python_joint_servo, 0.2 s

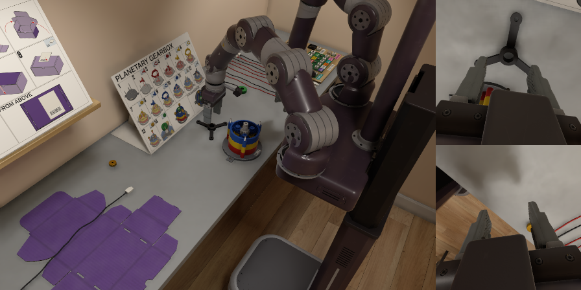R joints 12 9 47 119 5 7 -74, 290 -235 97, -2 2 -100, 83 -55 -2, 56. L joints -28 53 18 72 0 37 32, 484 -38 66, 0 0 -100, 6 -100 0, 61. Torso joints 795. Base. Camera -105 932 948, 37 -64 -67, -83 -55 7
right.servo_j([0.208, 0.148, 0.819, 2.070, 0.091, 0.121, -1.287])
right.gripper.move(0.056)
left.servo_j([-0.492, 0.918, 0.317, 1.254, -0.003, 0.653, 0.554])
left.gripper.move(0.061)
torso.move(0.795)
base.move(0.000, 0.000, 0.000)

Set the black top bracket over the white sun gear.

right.servo_j([0.459, 0.250, 0.815, 2.024, 0.065, 0.065, -1.503])
left.servo_j([-0.491, 0.916, 0.319, 1.255, 0.003, 0.649, 0.547])
